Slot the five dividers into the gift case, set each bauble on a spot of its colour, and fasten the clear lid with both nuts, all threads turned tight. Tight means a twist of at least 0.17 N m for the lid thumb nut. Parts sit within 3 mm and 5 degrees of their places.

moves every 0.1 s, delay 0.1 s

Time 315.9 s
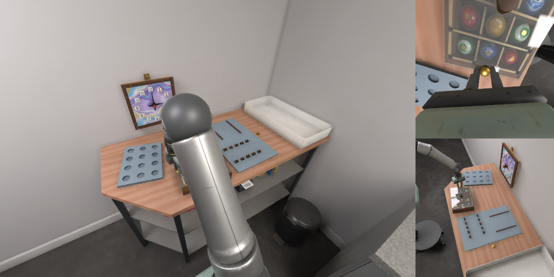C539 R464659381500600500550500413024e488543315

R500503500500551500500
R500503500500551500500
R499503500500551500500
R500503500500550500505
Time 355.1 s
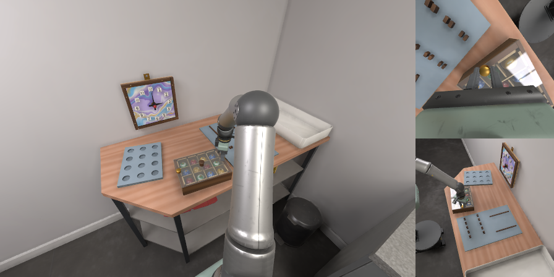C539 R521658403500600500450500413024e525547329

R500500500500553500500
R500500500500551500500
R500500500500542500500
R500500500500531500500
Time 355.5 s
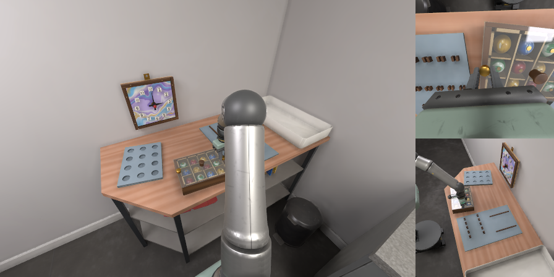C539 R521658403500600500408500460024e519547329

R500500500500517500500
hold
hold
R500500500500500500512
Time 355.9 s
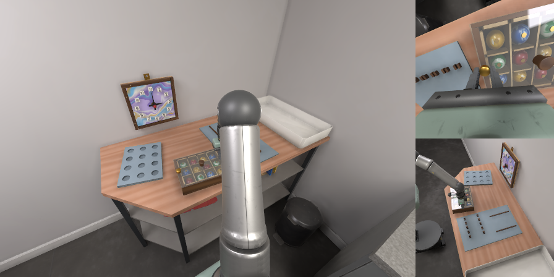C539 R521658403500600500403500475024e517547329

hold
hold
hold
R500500500500497500500
R500500500500486500500
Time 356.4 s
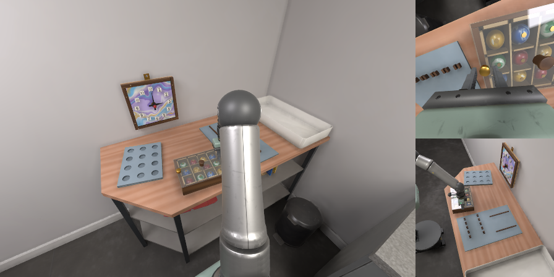C539 R521658403500600500404500473036e517547329

R500500500500472500500e512500500
R500500500500460500500
R501500500500452500500
R500500500500449500500
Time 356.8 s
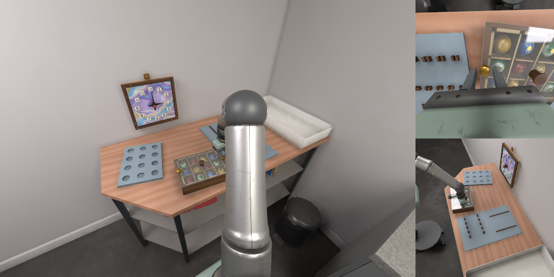C539 R521658403500600500433500426036e523547329

R500500500500448500500
R500500500500448500500e518502501
R500500500500448500500
R500500500500448500500
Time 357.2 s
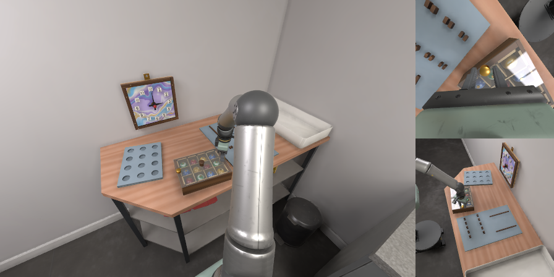C539 R521658403500600501506501400036e530547329

R500500499500448500500
R500500500500448500500e519504501
R500500500500448500500
R500500500500448500500
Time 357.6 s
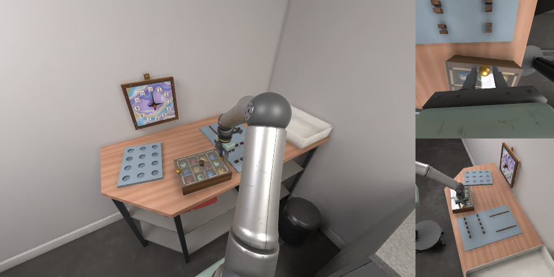C539 R521658403500600501569501428036e537549330

R500500500500449499500
R500500500500449499500e518508502
R500500500499448500500
R501500500499448500500
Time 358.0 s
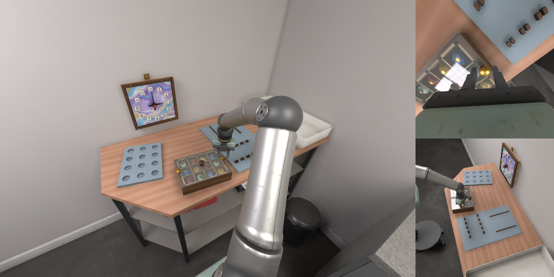C539 R521658403500600500600500498036e545552330

R499500500500448500500
R499501500500448500500e518509501
R501500500500448500500
R501500500500448500500
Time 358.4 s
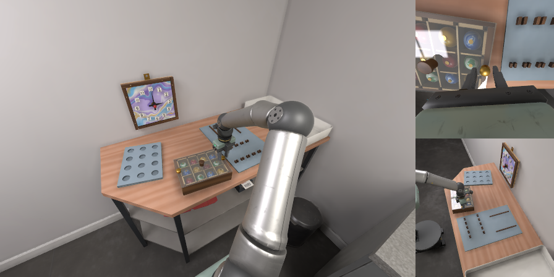C539 R521658403500600500571500571036e553556331

R499500500500448500500e518512502
R500501500500448500500
R501501500500448500500
R500500500500449500500
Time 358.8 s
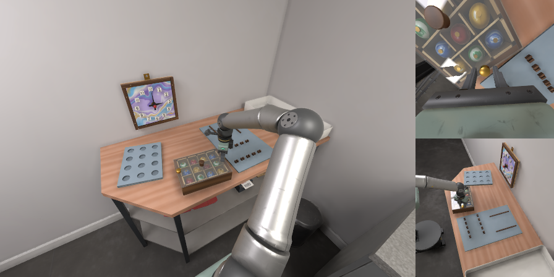C539 R521658403500600500499500600036e560561331

R500500500500451500500e516514502
R500500500500459500500
R500500500500469500500
R499500500500483500500
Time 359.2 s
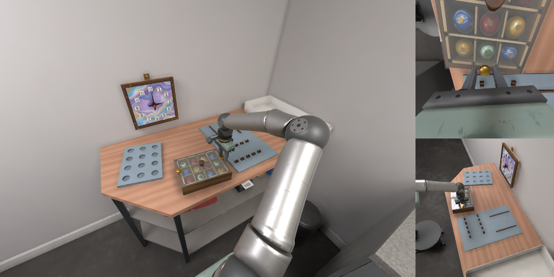C539 R521658403500600500433500574036e565566332

hold
hold
R500500500500501500484
hold
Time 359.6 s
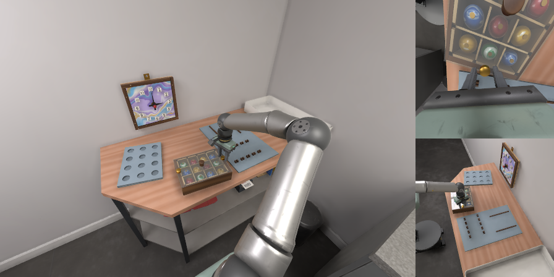C539 R521658403500600500430500571036e566566332

R500500500500500500500
hold
R500500500500502500500
R500500500500514500500
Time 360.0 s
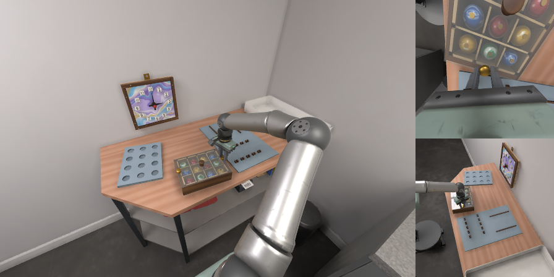C539 R521658403500600500431500572024e565566332

R500500500500528500500
R500500500500540500500e490491499
R500500500500548500500
R500500500500551500500
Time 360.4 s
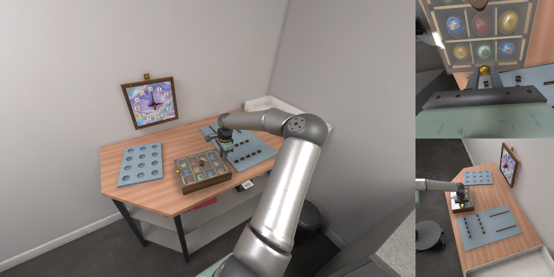C539 R521658403500600500490500600024e561562331

R500500500500552500500
R500500500500552500500e485489498
R500500500500552500500
R500500500500552500500
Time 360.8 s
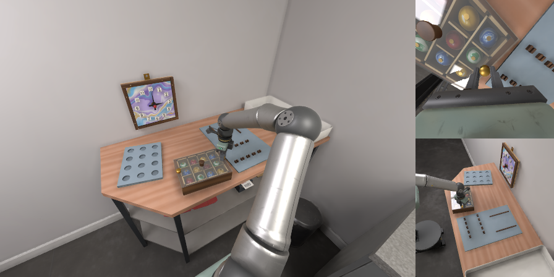C539 R521658403500600500564500577024e553556331

R500500500500552500500
R500500500500552500500e485492499
R500500500500552500500
R500500500500552500500
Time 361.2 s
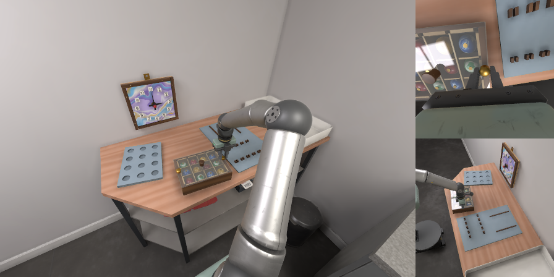C539 R521658403500600500600500507024e546552330

R500500500500552500500
R500500500500552500500e485495499
R500500500500552500500
R500500500500552500500
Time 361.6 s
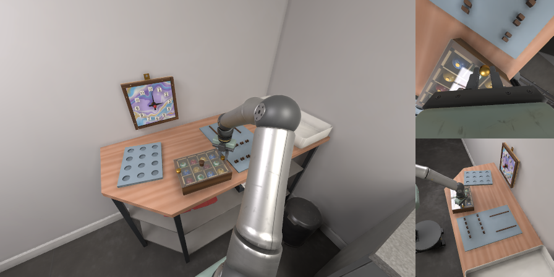C539 R521658403500600500581500442024e538549330

R500500500500552500500
R500500500500552500500
R500500500500552500500e486497500
R500500500500552500500
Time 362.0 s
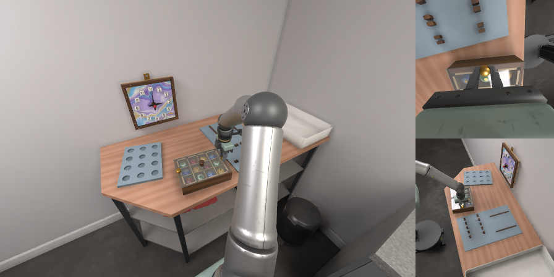C539 R521658403500600500515500401024e531548330

R500500500500552500500
R500500500500552500500
R500500500500552500500
R500500500500551500500e487499500
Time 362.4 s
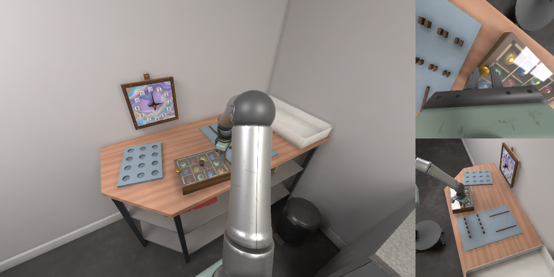C539 R521659403500600500440500420024e523547329

R500500500500549500500
R500500500500541500500
R500500500500530500500
R500500500500517500500
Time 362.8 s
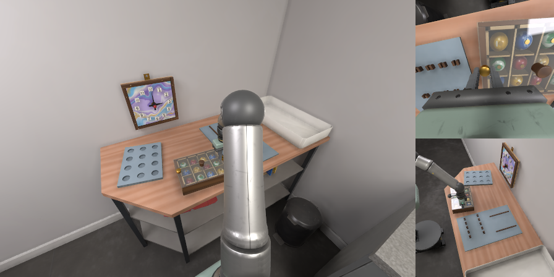C539 R521659403500600500405500470024e518547330

hold
hold
R500500500500499500511
hold
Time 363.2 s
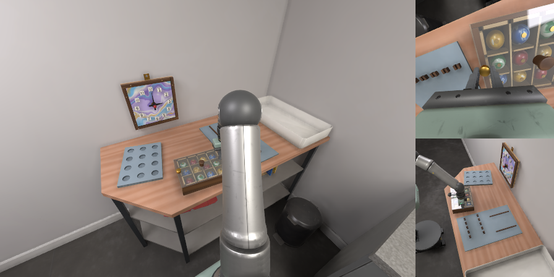C539 R521659403500600500403500475035e518547330

R500500500500500500500
hold
R500500500500498500500
R500500500500486500500
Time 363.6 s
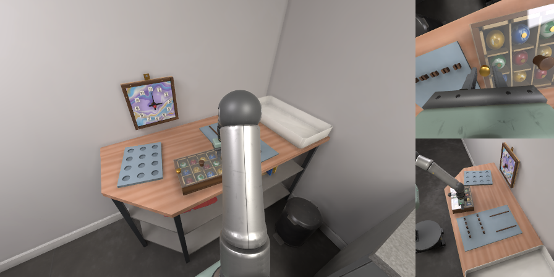C539 R521659403500600500404500474035e518547330

R500500500500471500500
R500500500500459500500e515500500
R500500500500451500500
R501500500500448500500
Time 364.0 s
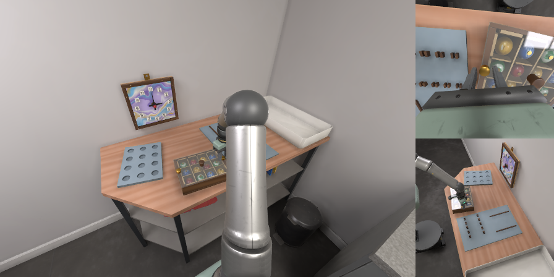C539 R521659403500600500434500425035e523547329

R500500500500447500500
R500500500500447500500e518502500
R500500500500448500500
R500500500500448500500
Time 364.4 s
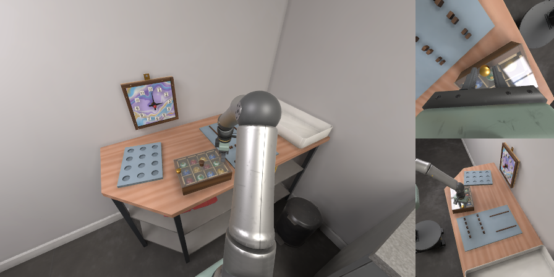C539 R521659403500600500518500402035e530548329

R499500500500447500500
R500500500500447500500e519505501
R500500500500447500500
R500500500500447500500
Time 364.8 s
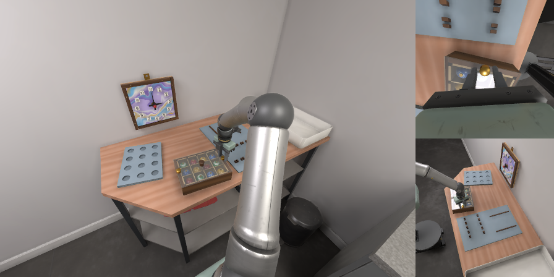C539 R521658403500600500578500438035e538549330

R500500500500447500500
R501500500500447500500e519507502
R500500500500447500500
R500500500500447500500
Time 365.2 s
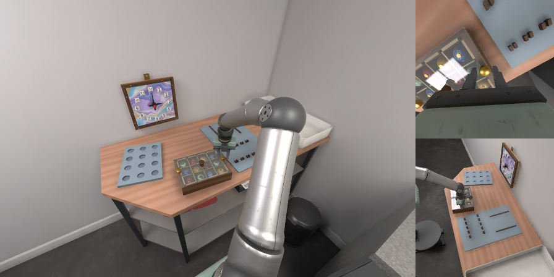C539 R521659403500600500599500514035e545552330

R499501500500447500500e518510502
R500501500500447499500
R501500500500447499500e519511502
R500499500500447500500
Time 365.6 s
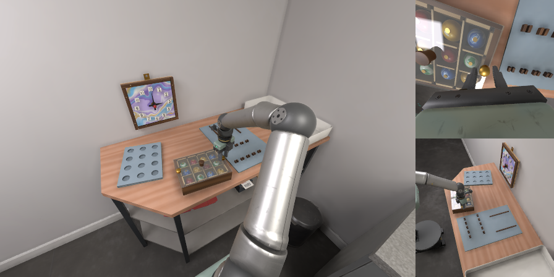C539 R521659403500600500549500587035e554556331

R500500500500448500500
R500501500500448500500
R500501500500447500500e518515502
R501500500500447500500
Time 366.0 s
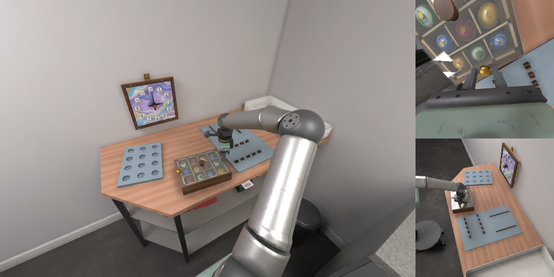C539 R521659403500600500471500596035e561562331

R500500500500447500500
R499500500500448500500e515515503
R500500500500450500500
R500500500500458500500
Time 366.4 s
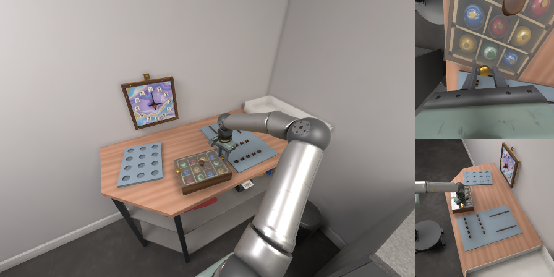C539 R521659403500600500417500556035e568568332

R500500500500469500500
R500501500500483500500
hold
hold
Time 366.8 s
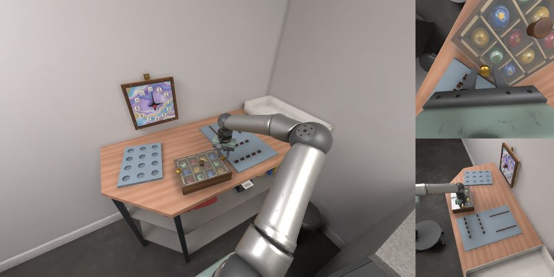C539 R521659403500600500404500529035e569570333

R500500500500500500495
hold
R500500500500500500495
hold
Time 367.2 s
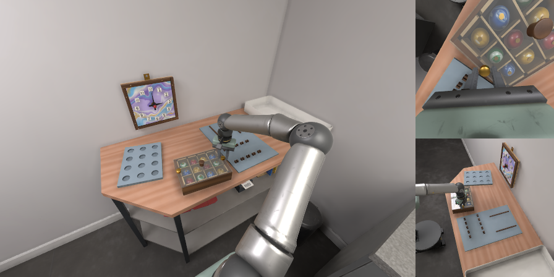C539 R521659403500600500404500529025e569570333

R500500500500500500495
hold
R500500500500503500500
R500500500500514500500e498498500
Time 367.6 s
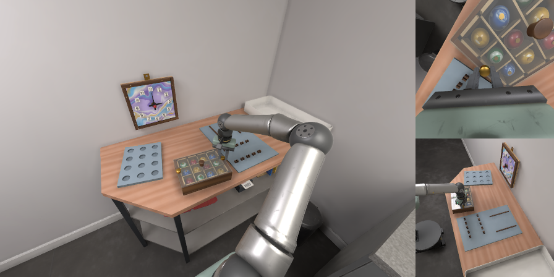C539 R521659403500600500405500530024e569570333

R500500500500527500495
R500500500500538500500
R500500500500546500500e488488498
R500500500500550500500
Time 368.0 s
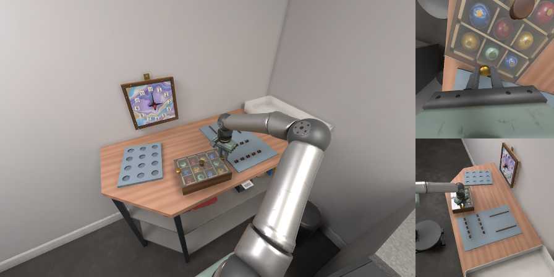C539 R521659403500600500434500575024e565566332

R500500500500551500500
R500500500500551500500e486487499
R500501500500551500500
R500501500500551500500
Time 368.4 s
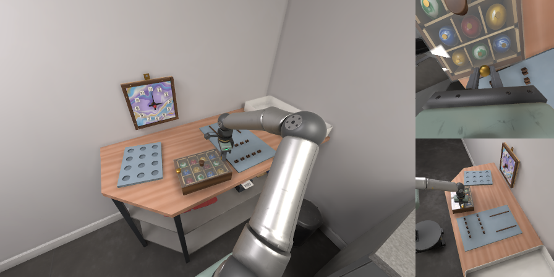C539 R521659403500600500516500599024e559560332

R500501500500551500500
R500501500500550500500e485491499
R500501500500550500500
R500501500500551500500
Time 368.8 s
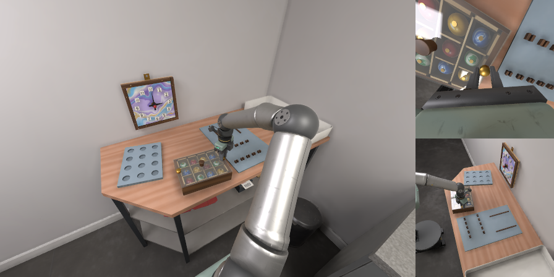C539 R521659403500600500574500567024e551555331

R500501500500551500500
R500501500500550500500e485494500
R500501500500551500500
R500502500500551500500
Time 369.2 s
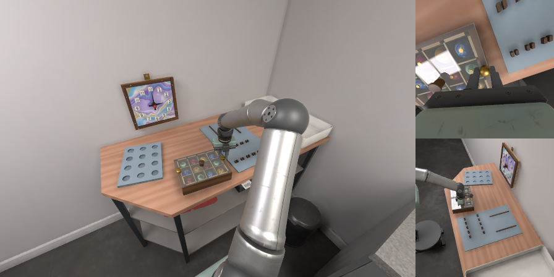C539 R521659403500600500599500486024e544551330

R500502500500551500500
R500502500500551500500e485496500
R500502500500551500500
R500502500500550501500
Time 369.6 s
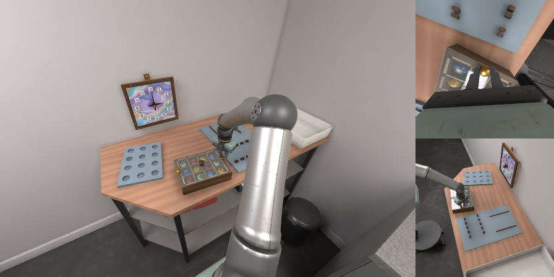C539 R521659403500600500560500420024e536549330

R500502500500550501500
R500502500500551500500
R500502500500551500500e486498501
R500502500500551500500
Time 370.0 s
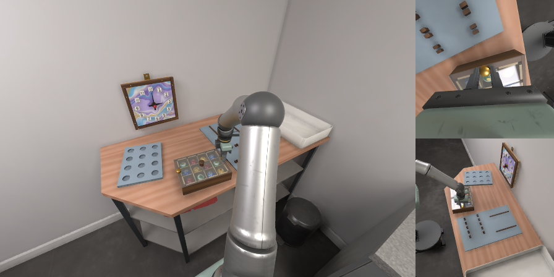C539 R521659403500600500487500401024e529548330

R500502500500551500500
R500503500500550500500
R500503500500549500500e487500501
R500503500500542500505
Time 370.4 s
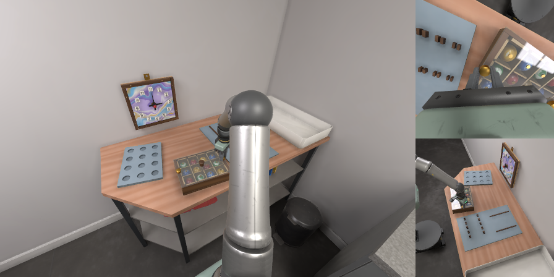C539 R521659403500600500430500429025e523547330

R500502500500533500500
R500502500500525500500
R500502500500519500500
R501502499500513500500
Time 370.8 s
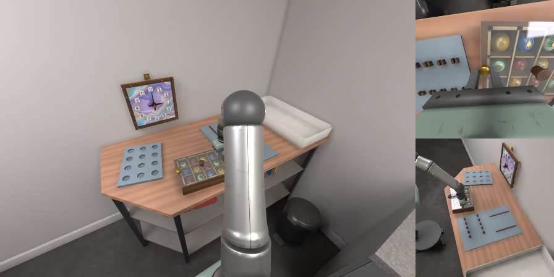C539 R521659403500600501408500461025e519547330

R500502500500509500500
hold
R500502500499503499500
R500502500499501500505
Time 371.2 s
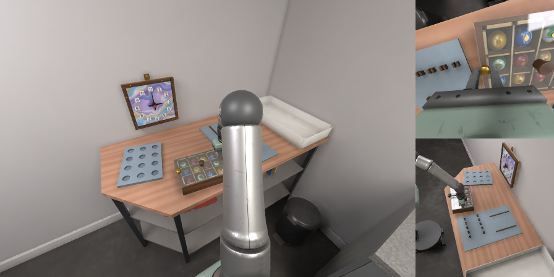C539 R521659403500600500405500468024e518547330

R500502500500501500500
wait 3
R500502500500500500512
hold
hold
